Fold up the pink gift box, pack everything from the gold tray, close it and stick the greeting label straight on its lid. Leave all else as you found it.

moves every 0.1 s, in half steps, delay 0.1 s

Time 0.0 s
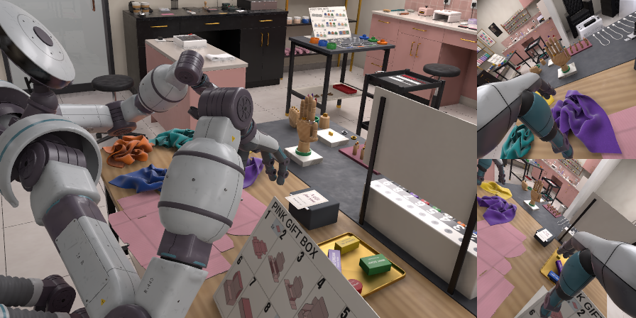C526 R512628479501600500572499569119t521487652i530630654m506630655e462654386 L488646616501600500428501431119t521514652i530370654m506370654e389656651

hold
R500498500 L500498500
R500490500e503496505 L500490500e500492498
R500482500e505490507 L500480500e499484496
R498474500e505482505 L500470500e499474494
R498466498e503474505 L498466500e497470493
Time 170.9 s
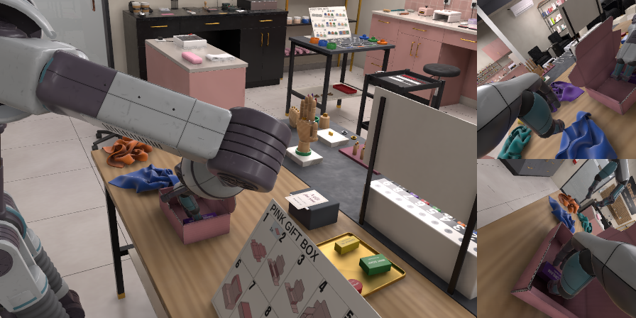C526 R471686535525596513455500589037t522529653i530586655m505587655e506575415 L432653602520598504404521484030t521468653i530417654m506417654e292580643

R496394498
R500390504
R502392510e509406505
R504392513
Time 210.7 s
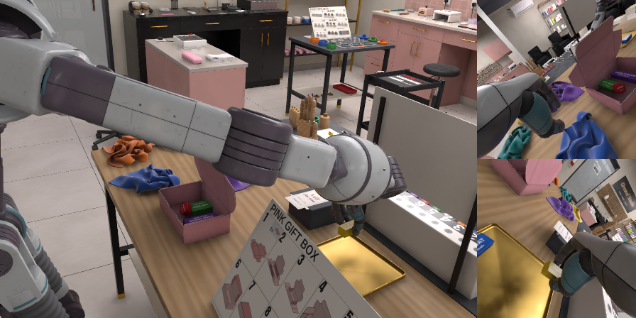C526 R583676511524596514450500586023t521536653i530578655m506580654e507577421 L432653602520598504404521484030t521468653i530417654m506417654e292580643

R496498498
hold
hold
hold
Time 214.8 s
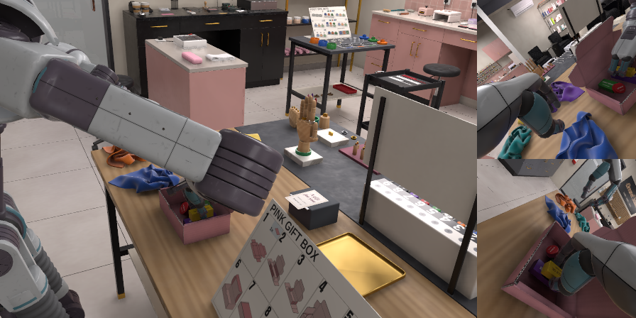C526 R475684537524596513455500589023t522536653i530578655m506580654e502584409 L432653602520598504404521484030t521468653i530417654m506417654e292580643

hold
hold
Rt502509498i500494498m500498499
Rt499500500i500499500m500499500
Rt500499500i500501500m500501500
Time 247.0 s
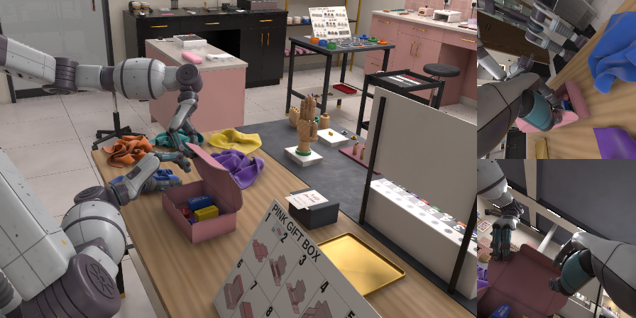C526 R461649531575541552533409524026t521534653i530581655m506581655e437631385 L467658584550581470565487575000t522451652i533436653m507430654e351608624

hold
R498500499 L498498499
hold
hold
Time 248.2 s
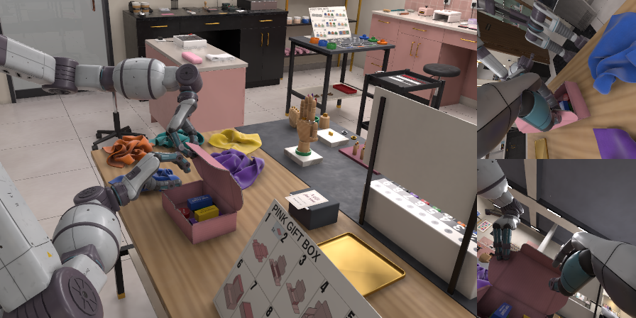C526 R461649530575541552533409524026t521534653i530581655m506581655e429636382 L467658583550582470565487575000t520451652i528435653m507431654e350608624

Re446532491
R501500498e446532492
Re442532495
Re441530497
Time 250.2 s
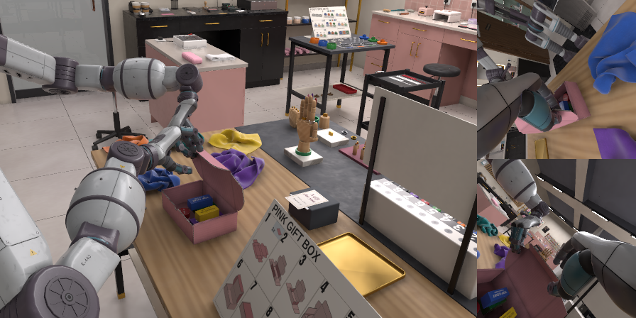C526 R469635530554569547520434573046t521525653i530591655m506591655e436621370 L467658583550582470565487575000t520451652i528435653m507431654e350608624

R528468498462470508500e580396510
R530468498462472508500e571404516
R533470497462472508500e561414522
R534478495461470507500e553432529
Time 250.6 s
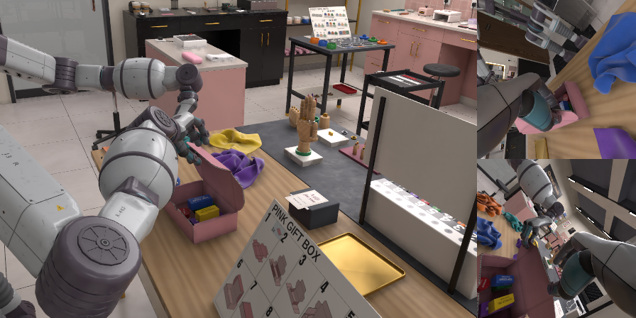C526 R475629530543583536505458590046t521525653i530591655m506591655e452601372 L467658583550581470565487575000t520451652i528435653m507431654e350608624

R536484491461468507500e544450536
R540492487465460502500e537452528
R546498481472452497500e526460520
R549506475484446492500e511476505
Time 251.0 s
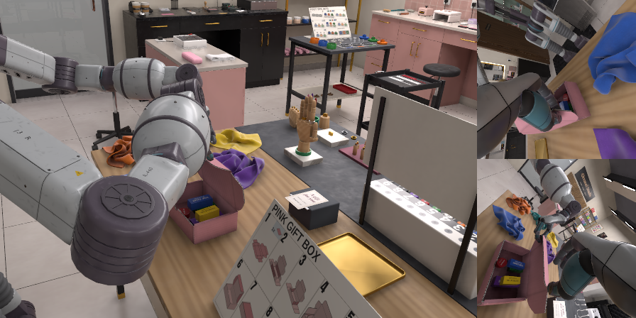C526 R483626527535591521482484597046t521525653i530591655m506591655e462589378 L467658583550581470565487575000t520451652i528435653m507431654e350608624

R544514471496444487500
R542518470501444485500
R541520472504444484500
R542522474504442484500
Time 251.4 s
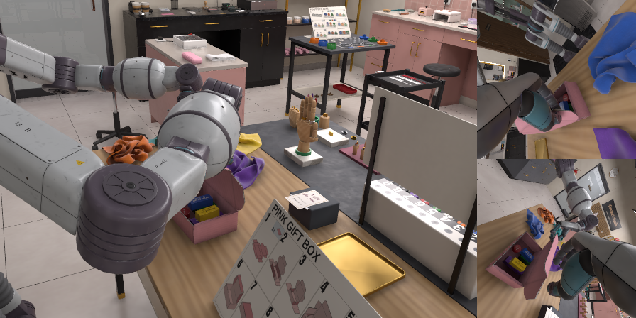C526 R492629522535589530444494583046t521525653i530591655m506591655e463586378 L467658583550582470565487575000t520451652i528435653m507431654e350608624

R545530474504438484500
R547534474503434481500
R544542475504432479500
R538548479504432479500e518514548
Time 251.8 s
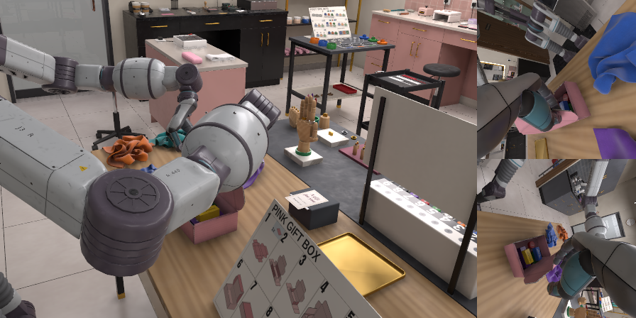C526 R502634517528583548413502549046t521525653i530591655m506591655e463590382 L467658583550582470565487575000t520451652i528435653m507431654e350608624

R528554485503434481500e521510556
R522554491501438480500e518510557
R513534496500460487500
hold
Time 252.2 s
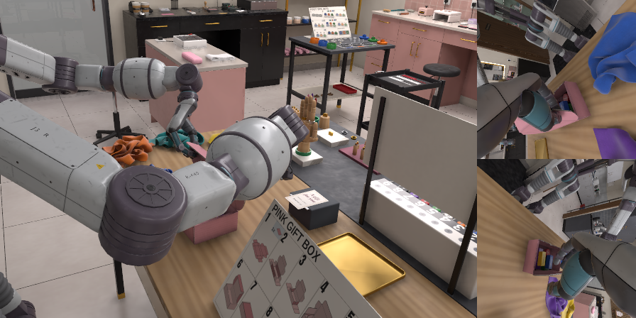C526 R508645514513578561401515502046t521525653i530591655m506591655e466593392 L467657583550581471565487575000t520451652i528435653m507431654e350608624

hold
hold
R494524520497494501500
R490546542496486500500
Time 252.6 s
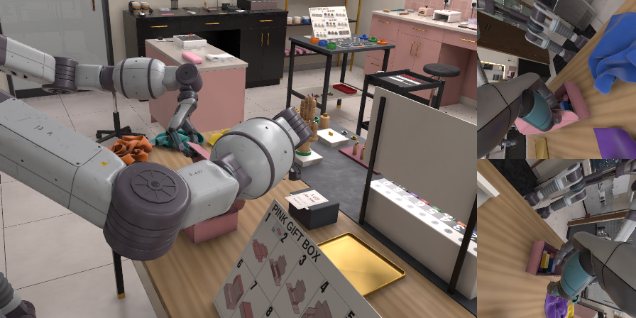C526 R508646513511578562402517496046t521525653i530591655m506591655e467593394 L467657583550581470565487575000t521451652i528435653m507431654e350608624

R487558552496484500500
R487550547496486500500t500504500i500498500m500498500
R491530527497492501500t500507500i500495500m500495500
R496508507i500495500m500495500 Li501522489m500512493
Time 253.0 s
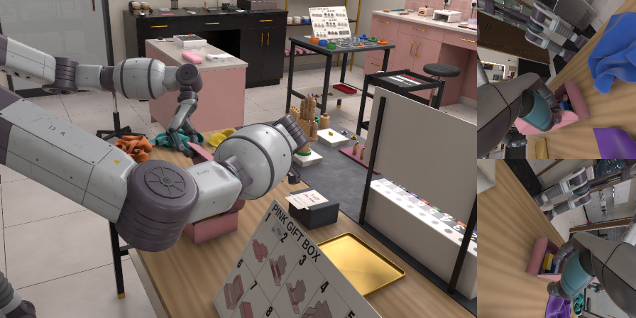C526 R506657523504580560402516485045t521525653i530591655m506591655e469598407 L467658584550582470565487575000t521451652i528435653m507431654e350608624

Rt500505500i500495500m500495500
Rt500504500i500495500m500495500
Rt500504500i500495500m500495500 Li499520490
Rt500504500i500495500m500495500
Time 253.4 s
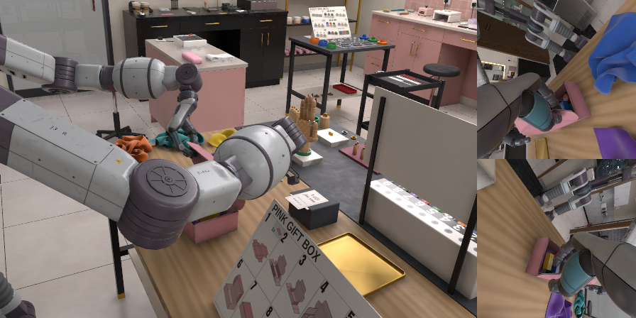C526 R505658524503580560403516484032t521532653i530585655m506585655e469599408 L467657583550581470565487575000t521451652i530435653m507431654e350608624

Rt500504500i500495500m500495500 Li498519491
Rt500505500i500495500m500495500 Li495515493
Rt500505500i500494500m500495500
Rt500505500i500494500m500495500 Li496517492
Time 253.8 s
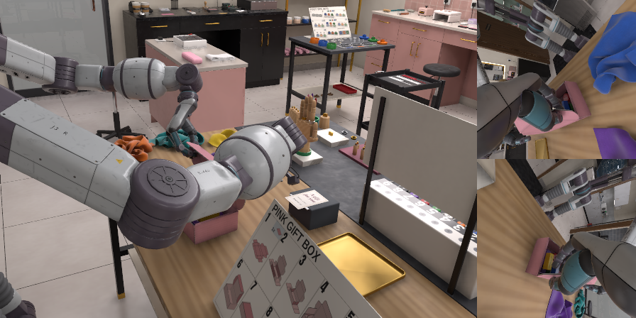C526 R505658524503580560403516484021t522537653i530578655m506578655e469599408 L467658583550581470565487575000t523451652i533435653m507431654e350608624

Rt500505500i500494500m500495500 Li498519491
Rt500505500i500494500m500495500
Rt500505500i500494500m500495500
Rt500500499i500494500m500494500 Li496517492
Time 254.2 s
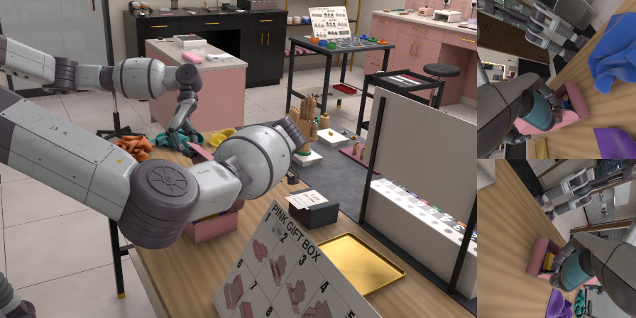C526 R505658524503580560403516484009t522543654i530571655m506572655e469599408 L467658583550581470565487575000t523451652i533435653m507431654e350608624

Rt500507498i500495499m500497499
Rt502521492i499488494m501493496
Rt504535486i499481490m501490494 Li494516493
Rt505536484i499481490m501487493
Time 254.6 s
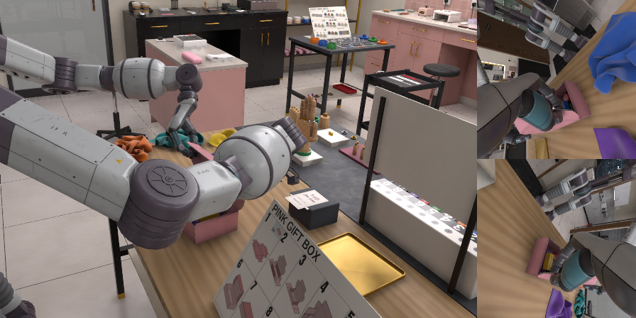C526 R505658524503580560403516484001t522546653i530564654m506571655e469599408 L467658583550581470565487575000t523451652i535436653m507431653e350608624

Ri499480490m501487493 Li495517492
R498500499m501486493 Li498521490m500511494
R490502497i500479490 L496500495502490496500
R480504494500504500500m500488494 L492502489502476492500
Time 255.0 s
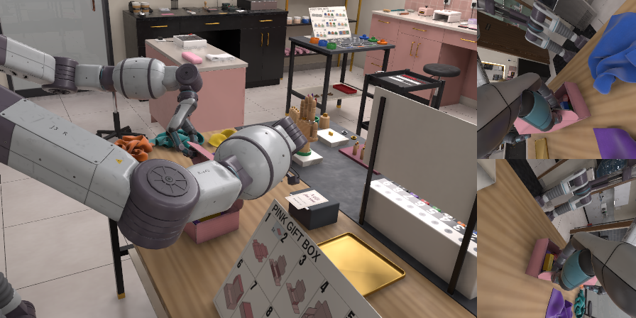C526 R505658524503580560403516483000t520548652i527564653m507569654e469599408 L467658583550581470565487575000t522451652i531435654m506431653e350608624

R472504493504530502500e483506442 L489504483497456492500i496517491e428512517
R469502495509558505500e468512409 L485502477493436492500
R467504499512572506500e458516402 L485502472490428493500
R470504502512574506500e457512408 L490502470488428492500i494516492m500510495
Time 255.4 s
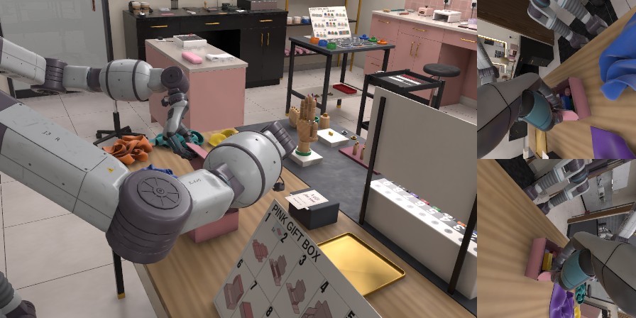C526 R501659523515579559401515505000t521549652i530564653m506568653e465600397 L465658581560579487538486591000t523451652i535436653m506432653e337610627

R472504506513570505500 L494504472489430490500
R476506508514566503500 L496506473492434489500
R478506509514558503500 L498504474493442487500t506468485i496519491e454534481
R482506509513550500500 L500504478493452487500e464548470
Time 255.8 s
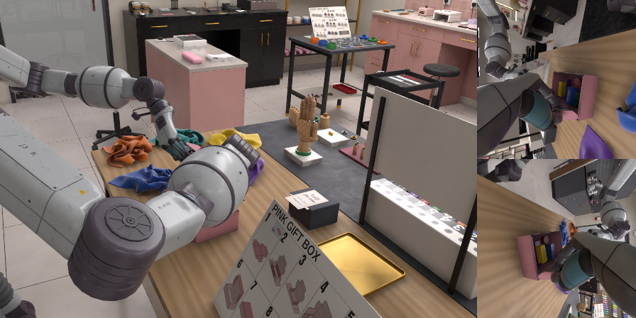C526 R496660524542575551417509555000t521548652i530564653m506569654e457602381 L464659576564575515487491599000t522451652i532435653m505431653e322614627

R485506508512546499500 L502504479495456488500
R485506508513544500500 L504504479497458489500
R486506511514544498500 L505504482497458487500
R487506512514544498500 L505504482496456487500
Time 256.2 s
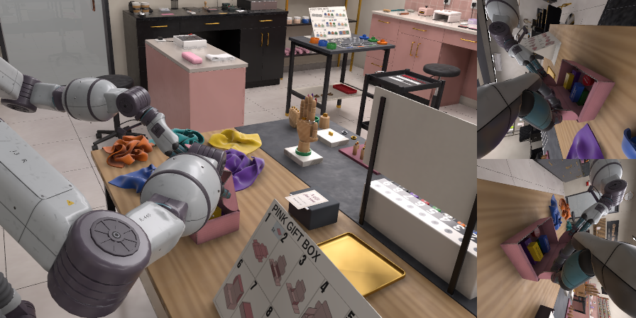C526 R492660525557572540440502580000t521548652i530564653m506569654e452605376 L464660572562572533454498589000t522451652i532435653m505431653e316625619

R489506508513540497500 L504504484497458487500
R491510500513526493500 L497508489503474486500
R490514493513510484500 L490512493509490482500
R485524486515502472500 L482522491517498475500
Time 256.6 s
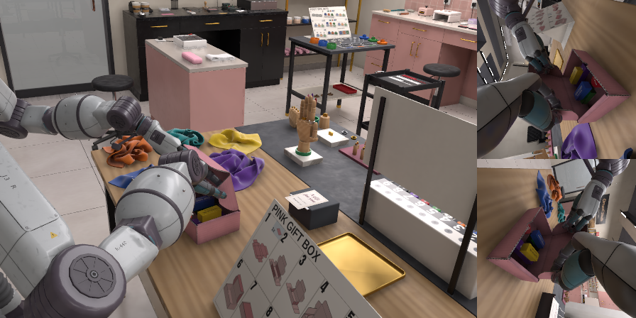C526 R490661527567567531462494592000t521548652i530564653m506569654e441621376 L464660570558567547433506574000t522451652i532435653m505431653e312641604

R480532481517498466500 L476530490523502469500
R480534478516494465500 L472532488524506470500
R485530481513492466500 L477528493524510474500
R492528485510492471500 L483526498522510480500
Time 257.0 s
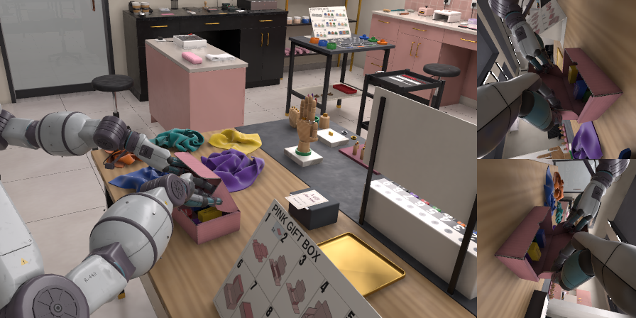C526 R486665524578548540458492591000t520548652i530564653m506569654e427629370 L460665567570548553436508577000t522451652i532435653m505431653e299647594

R497522489506494479500 L488522501517506484500
R499514493502498487500 Li497520490m501511495
L498508504505500498500
R505506496t507532485i499478489
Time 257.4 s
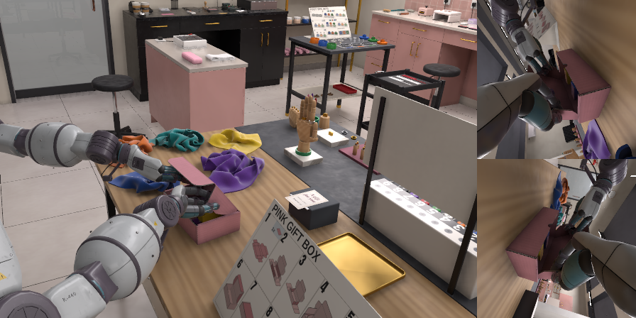C526 R484668523582533547452494588000t521549652i530565654m506569654e419634368 L458667566578533553442506581000t522450652i531435654m505430654e292649590

Li500522489
Lt506478491i501516493m501508497
Lt502493498i501505498m500502499
Lt500501500i499500500m500499500
Li498499500
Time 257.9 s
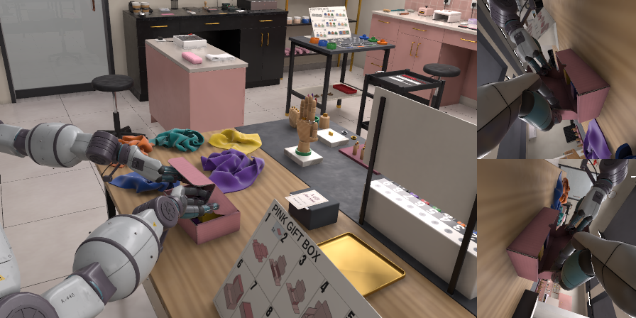C526 R484668523582533546453494588000t521549652i529565654m506569654e419634368 L458668566578532553442506581000t521451652i530433654m505430654e292649590

Lt500501500i499500500
Lt500501500i500500499m500500499
Lt500503500i500498499m500498499
L501502503t500508500i500493499m500493499
Lt501511501i501489500m501490500
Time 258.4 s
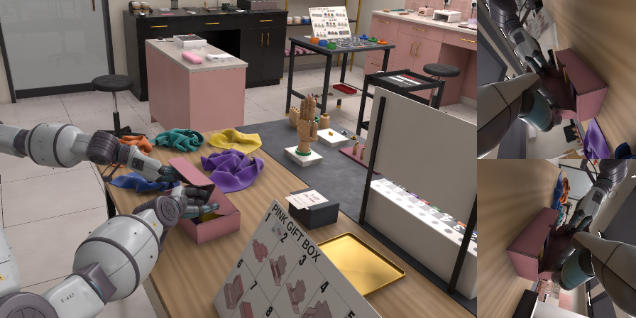C526 R484668523582533546453494588000t521549652i529565654m506569654e418634368 L458668567578532554442505581004t521452652i528430654m505427654e292649590

Li502488500m501491500
Li501494501m501497501
Li501499501m500502501
Rt508532485 L496498495t500501500
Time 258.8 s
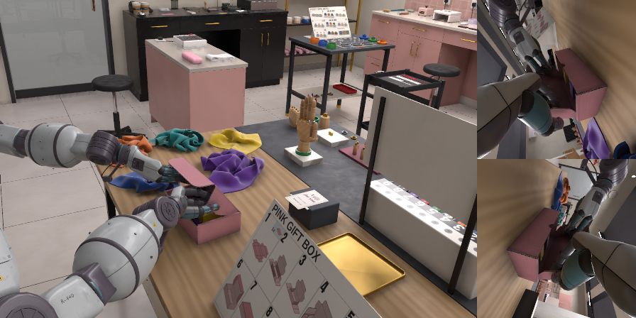C526 R484668522582533546453495588000t521549652i529565654m506569654e418634368 L458668567578532554442505581025t521463653i530418654m506417654e292649590

L473490482t500501500i500502500m500502500
L454480467
L444474460
L441474465
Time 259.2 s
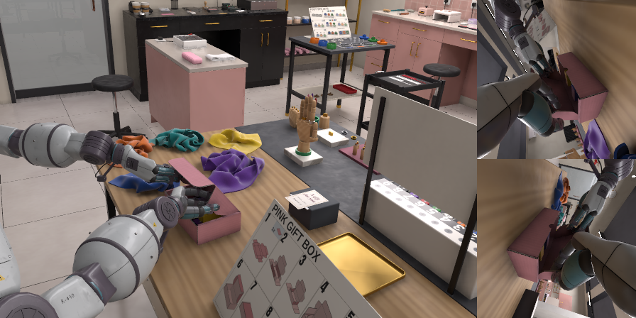C526 R484669522582533546453495588000t521549652i529565654m506569654e418634368 L452666563578533554442505581023t521464653i530420655m506420655e287649588

L439474491
L445468519496498503500
L470448536485490512500
L497430541473480522500e535482545
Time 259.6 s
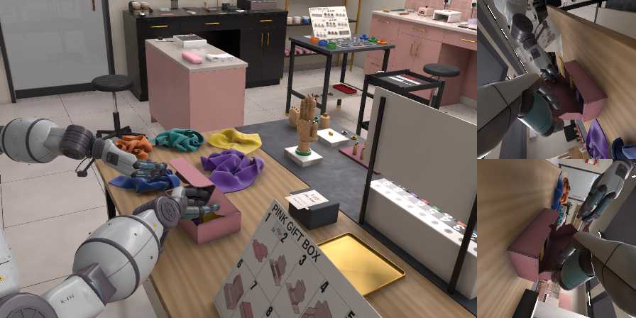C526 R484669522582533546453495588000t521549652i529565654m506569654e418634368 L439659561577534554441506581023t521464653i530420654m506420655e275645589

L515418541461472532500e577496542
L520416540453468539500t500503500i500498500m500497500e610502540
L523414539451466542500t500506500i500494500m500494500
L530422538451466542500t500509500i500491500m500491500
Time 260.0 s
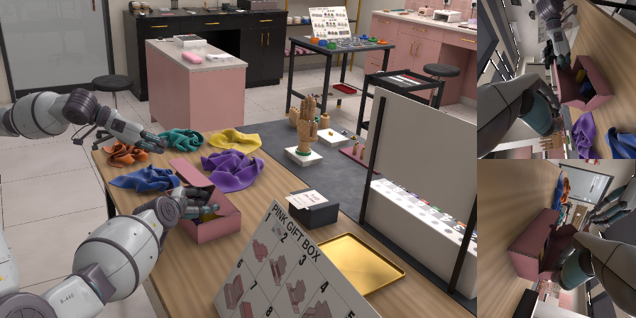C526 R485669522583533546453495588000t521549652i529565654m506569654e418634368 L439644570557563553426511566024t521464653i530420654m506419655e289642599

L545440523450466542500t500511500i500489500m500489500
L560466501450466542500t500511500i500490500m500490500
L569492475451466542500i500493500
L569510457451466542500
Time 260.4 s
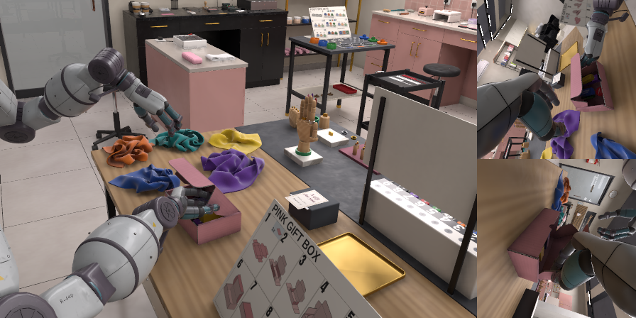C526 R484669522583533546453495588000t521549652i529565654m506568654e418634368 L446633574522591534409506542048t521476653i530408654m506408655e322643601

L567518449451466542500
L565520448452466541500
L562522449451466538500e595496450
L561524450451466538500e573476485
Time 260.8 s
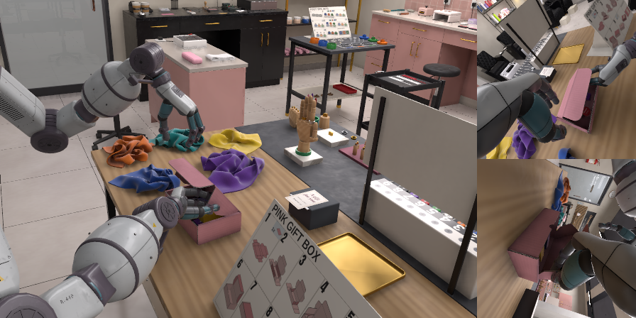C526 R484669522583533546453495588000t521549652i529565654m506568654e418634368 L459637562487599498403487519055t521480653i530404654m506405655e351645588

L560526452453468539500e559464512
L553528458458470534500e546474503
L529534474474480520500
L507532490
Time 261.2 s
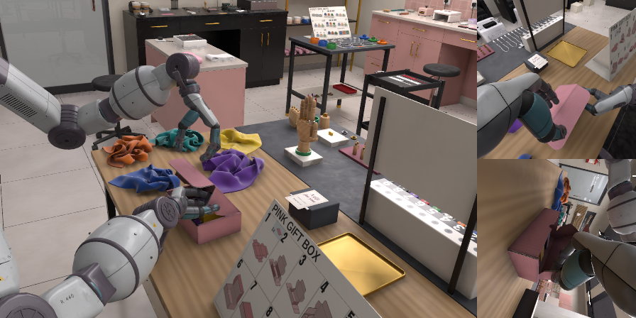C526 R485669522583533546453495588000t521549652i529565653m506568653e418634368 L470642550464584460407463504055t521480653i530404654m506405655e366640586

L496534498
Rt506524491i500484493m500493497 L496532500
Rt502507498i500495498m500498499 L498520499
Rt500499500i499500500m500501500 L500508500
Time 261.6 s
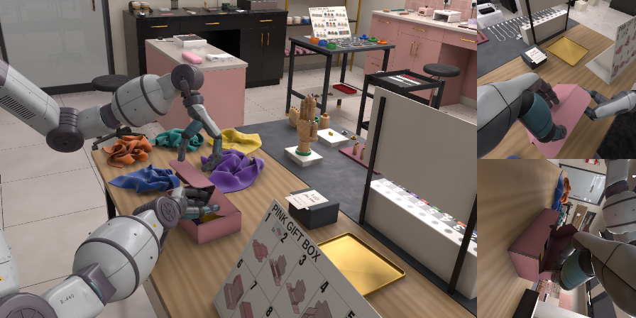C526 R485669522583533546453495588000t521549652i530565654m506568654e418634368 L471649548463582456408461503055t521480653i530404654m506405655e364642585

Ri499501500
Ri499501500m500501500
Rt500500499i500501500m500501500
Rt500497500i500503500m500503500
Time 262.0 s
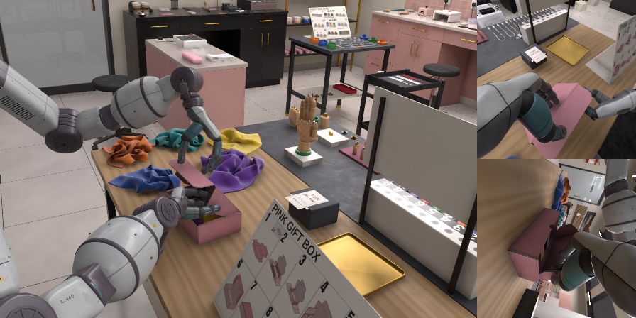C526 R485669522583533546453495588002t521546653i530567654m506570654e418634368 L471650548464582456408461503055t521480653i530404654m506405655e363642585

Rt501492500i500510500m500508500
Rt501489500i500514499m500510500
Rt501492500i500510500m500507500
Rt500496501i500505501 Lm500499500
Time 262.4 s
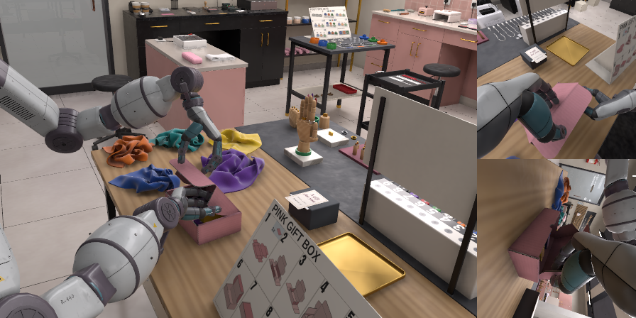C526 R485669522583533546453495588016t521540653i529575654m506577654e418634368 L471650548464582456408461503055t521480653i530404654m506405654e363642585

hold
R495498497
R472488484m500500501
R449480472
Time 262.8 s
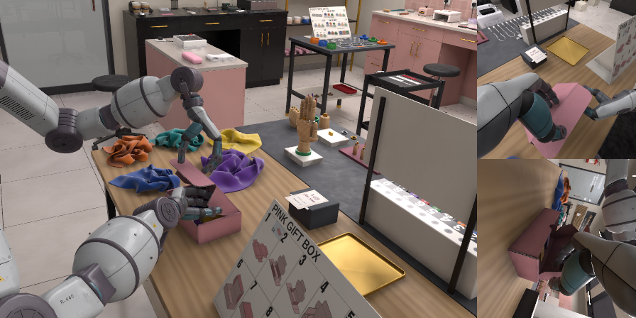C526 R484669522583533546453495588024t521536653i529580655m506580654e418634367 L471650548464582456408461503055t521480653i530404654m506404654e363642585

R439476466
R445478467
R467486481
hold
